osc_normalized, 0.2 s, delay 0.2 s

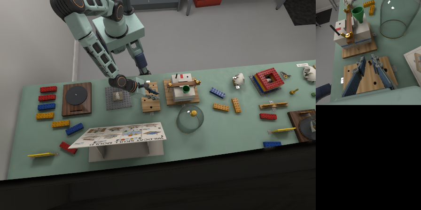R 516 5 79, 27 61 -74, 91 -40 0, 22. Base. Camera 879 -228 1028, -30 21 -93, 51 86 3

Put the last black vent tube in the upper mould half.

[0.003, -0.001, -0.036, 0.000, 0.000, 0.000, 0.68, 0.000, 0.000, 0.000]
